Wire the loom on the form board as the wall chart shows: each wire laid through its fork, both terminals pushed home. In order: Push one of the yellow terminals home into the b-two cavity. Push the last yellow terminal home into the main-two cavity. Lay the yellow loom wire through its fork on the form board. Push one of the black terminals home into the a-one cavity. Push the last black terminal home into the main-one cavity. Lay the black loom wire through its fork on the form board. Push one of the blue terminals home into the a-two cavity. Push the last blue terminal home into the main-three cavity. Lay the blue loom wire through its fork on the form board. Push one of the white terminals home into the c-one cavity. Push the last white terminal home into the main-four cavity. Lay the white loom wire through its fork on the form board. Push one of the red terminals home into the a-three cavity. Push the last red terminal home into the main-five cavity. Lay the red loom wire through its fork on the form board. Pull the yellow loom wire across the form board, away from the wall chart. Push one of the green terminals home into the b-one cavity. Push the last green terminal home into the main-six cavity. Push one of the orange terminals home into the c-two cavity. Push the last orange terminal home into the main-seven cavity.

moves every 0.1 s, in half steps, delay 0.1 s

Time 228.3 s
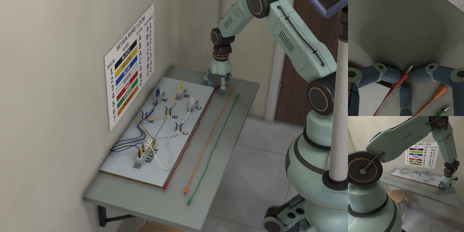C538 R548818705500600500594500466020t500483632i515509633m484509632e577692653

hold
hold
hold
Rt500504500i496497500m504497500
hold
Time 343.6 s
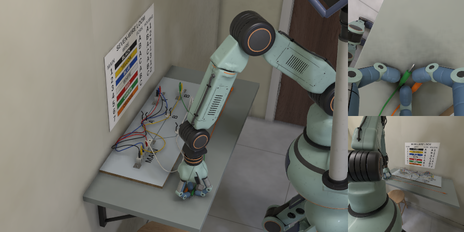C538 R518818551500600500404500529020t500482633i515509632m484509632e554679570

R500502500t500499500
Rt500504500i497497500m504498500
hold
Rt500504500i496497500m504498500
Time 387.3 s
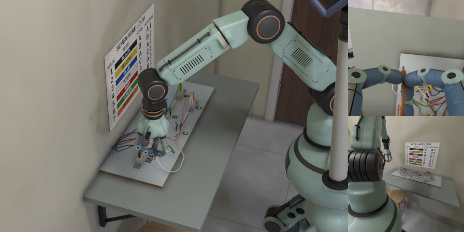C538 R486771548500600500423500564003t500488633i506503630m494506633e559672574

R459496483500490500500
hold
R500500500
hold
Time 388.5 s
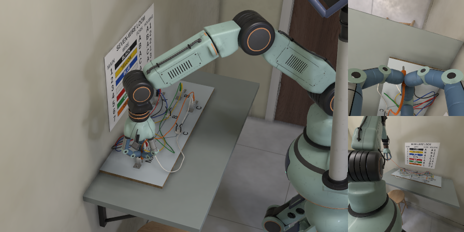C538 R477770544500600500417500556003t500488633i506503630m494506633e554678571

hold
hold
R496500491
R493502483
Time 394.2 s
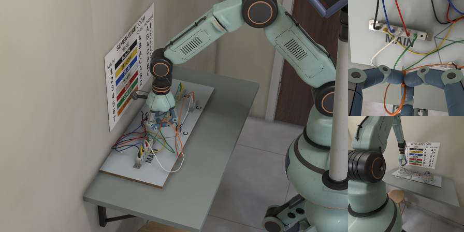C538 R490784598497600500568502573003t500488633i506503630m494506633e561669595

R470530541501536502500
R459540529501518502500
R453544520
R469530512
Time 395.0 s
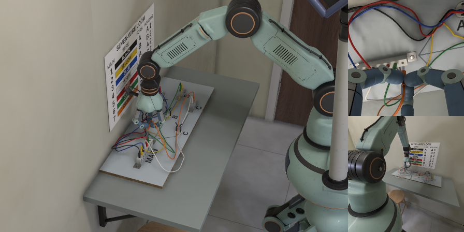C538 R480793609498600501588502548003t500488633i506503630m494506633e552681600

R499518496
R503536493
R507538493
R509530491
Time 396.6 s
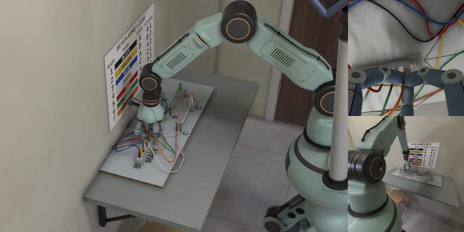C538 R481804607497600501587502548003t500488632i506503630m493506632e548685600

hold
hold
hold
R498512501t500510494i491495493m513490489
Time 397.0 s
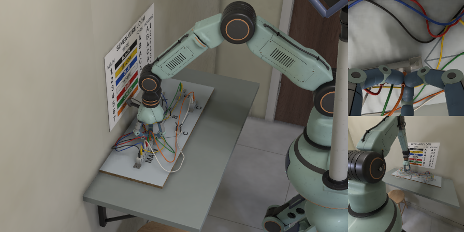C538 R481804607497600501587502548003t500488632i506503630m493507632e548686600

R500516503t500515490i485492487m519487482
R500522503t500516489i483491485m520486480
R498526501
hold
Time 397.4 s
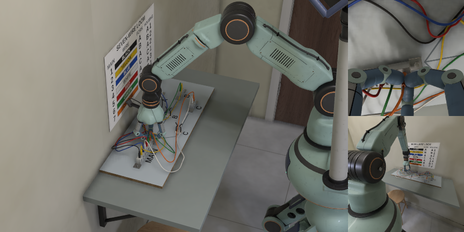C538 R481806607497600501587502548003t500489632i506503630m493507632e547686600

Rt500516488
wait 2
R498506501
R498496501
R498494501
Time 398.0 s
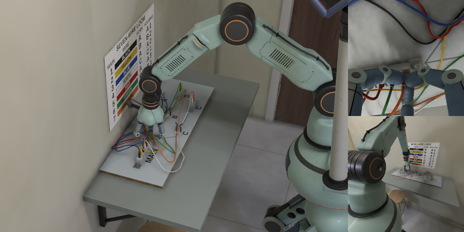C538 R481806607497600501588502548003t500489632i506503630m493507632e547687600

hold
Ri483490483m521485478
hold
Rt500512491i487492488m517488484
Rt500504497i495497496m506496495
Rt500499500i501500500m499500500
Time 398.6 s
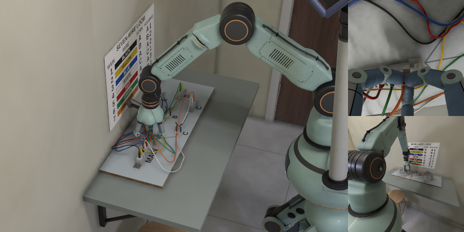C538 R481806607498600501587502548002t500489632i506503631m493507633e547686600

Rt500497500i503502500m497502500
Rt500494500i505503500m495502500
Rt500487500i512507501m487506499
Rt500491500m489504499
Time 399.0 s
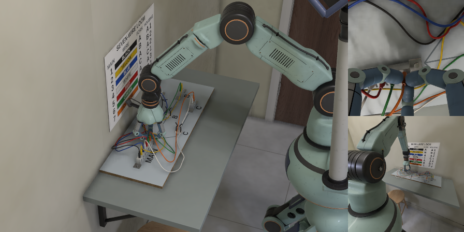C538 R480805607497600501587502548008t500486632i508505631m490508633e547686600

Ri508505501m493502499
Ri504503501m498500500
hold
R503494500
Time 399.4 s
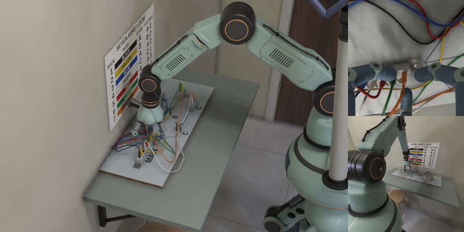C538 R481805607497600501587502548029t500477632i518511632m480512632e547686600

R504464502
R507432507
R521420520
R537424532499500498500
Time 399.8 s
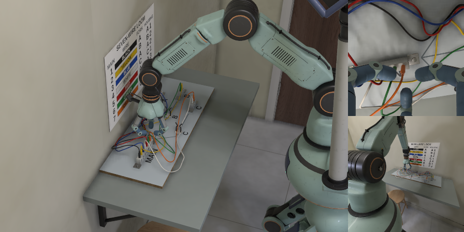C538 R481797608497600501588502548030t500477632i519512632m480512633e551681600

R554438550
R568454562
R577466568
R583474574
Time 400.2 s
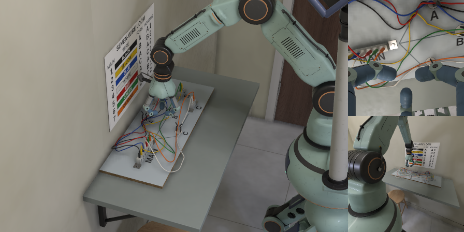C538 R493784618497600501588502548030t500477632i519512632m480512633e562670603

R583478576
R582478575499500496500
R582478575
R584478575
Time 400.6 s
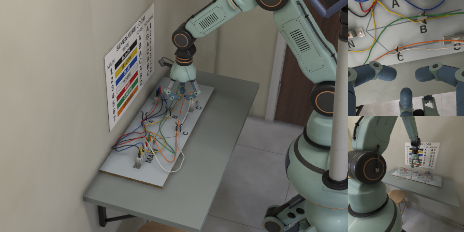C538 R511778635498600500588502548030t500477632i519512632m480512633e574662608

R583478574
R583476576
R580478573
R582480575499500498500
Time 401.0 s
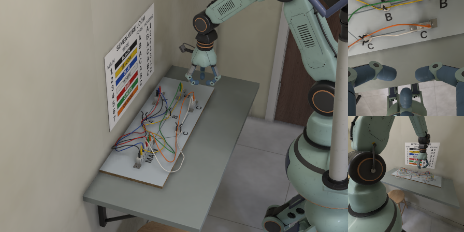C538 R529773652498600500588501548030t500477632i519512632m480512633e585657612

R582480575
R582482575500500497500
R582486575
R576490571
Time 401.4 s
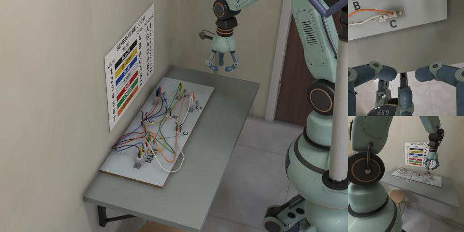C538 R547769669499600499588501548030t500477632i519512632m480512633e592655615

R548496544
R515500514
R500500500
hold
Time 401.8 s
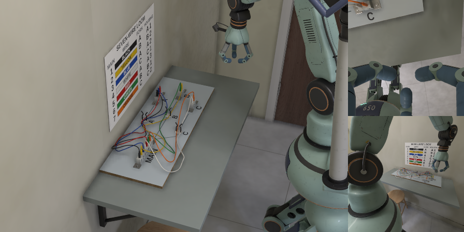C538 R558768679499600500588501548030t500477632i519512632m480512633e595655619

hold
hold
hold
hold
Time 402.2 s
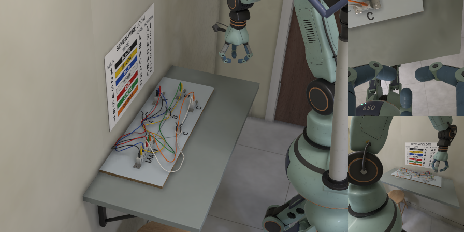C538 R558767678500600500588500548030t500477632i519512632m480512633e595655619

hold
hold
hold
hold
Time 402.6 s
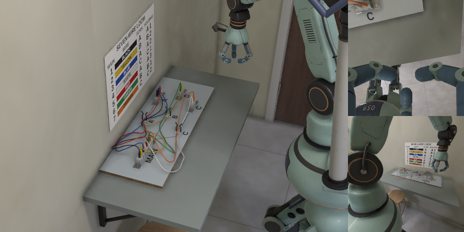C538 R558767678500600500588500548030t500477632i519512632m480512633e595655619

hold
hold
hold
hold
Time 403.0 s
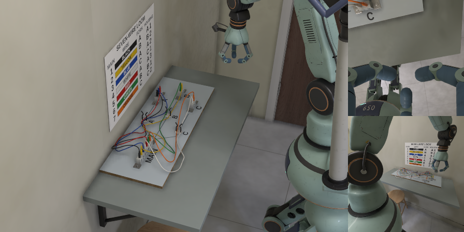C538 R558767678500600500588500548030t500477632i519512632m480512633e595655619

done
